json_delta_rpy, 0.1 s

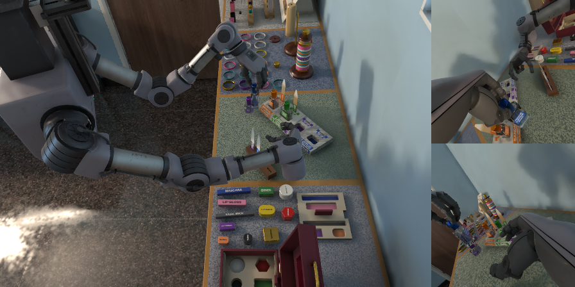R 648 -73 113, -31 85 -42, 94 34 0, 60, tips 15 9 124, 24 84 126, 5 84 125, -11 40 66, -27 38 59. L 630 96 208, 4 -8 -100, -59 80 -9, 14, tips 15 -33 124, 22 -62 126, 5 -61 125, -11 -55 122, -30 -57 110. Base. Camera 284 -843 1083, 11 63 -77, 95 -29 -11

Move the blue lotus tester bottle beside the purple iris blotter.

{"left": {"position": {"x": -1.1, "y": -10.4, "z": -6.1}, "rotation": {"roll": -0.2, "pitch": -0.3, "yaw": -7.3}, "grip": 0.00}}
